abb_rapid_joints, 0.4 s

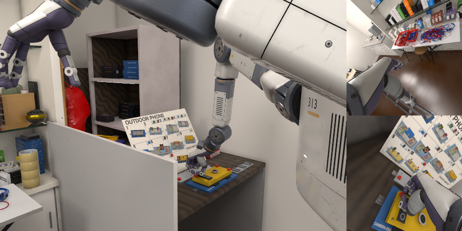R joints -34 122 -53 108 145 30 9, 277 -648 857, 0 0 -100, 72 -69 0, 0, tips 18 36 107, 18 58 108, 6 44 74, -10 40 65, -21 39 59. L joints 116 -2 -85 60 -102 89 -118, 618 -93 1285, 0 0 -100, -100 0 0, 96, tips 15 12 123, 21 -106 124, 4 -106 125, -13 -107 122, -28 -104 102. Torso joints 733. Base. Camera 383 410 1311, -1 -98 -18, -100 1 -1
T_ROB_R: MoveAbsJ [-33.6,122.0,-52.7,107.7,145.0,30.1,9.0], vmax, fine, tool0;
T_ROB_R: g_MoveTo 0.2;
T_ROB_R: Set_thumb [17.6,35.6,106.8];
T_ROB_R: Set_index [18.4,58.0,108.5];
T_ROB_R: Set_middle [6.5,43.6,73.6];
T_ROB_R: Set_ring [-9.8,40.2,64.7];
T_ROB_R: Set_little [-21.1,38.9,58.8];
T_ROB_L: MoveAbsJ [116.2,-1.8,-84.9,60.2,-102.1,89.4,-118.4], vmax, fine, tool0;
T_ROB_L: g_MoveTo 96.0;
T_ROB_L: Set_thumb [15.0,12.0,123.1];
T_ROB_L: Set_index [21.1,-105.6,124.2];
T_ROB_L: Set_middle [4.0,-106.2,125.3];
T_ROB_L: Set_ring [-12.6,-106.9,121.5];
T_ROB_L: Set_little [-28.2,-104.4,102.2];
Set_torso [732.6];
Set_base [0.0,0.0,0.0];

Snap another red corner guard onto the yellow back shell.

T_ROB_R: MoveAbsJ [-34.7,121.0,-51.6,106.9,145.5,30.4,8.2], vmax, fine, tool0;
T_ROB_R: g_MoveTo 0.0;
T_ROB_R: Set_thumb [17.6,33.1,105.8];
T_ROB_R: Set_index [19.0,52.8,107.3];
T_ROB_R: Set_middle [6.4,43.8,74.7];
T_ROB_R: Set_ring [-9.8,40.3,65.9];
T_ROB_R: Set_little [-20.7,38.7,59.7];
T_ROB_L: MoveAbsJ [116.2,-1.9,-84.9,60.1,-102.1,89.3,-118.4], vmax, fine, tool0;
Set_base [0.0,0.1,0.0];
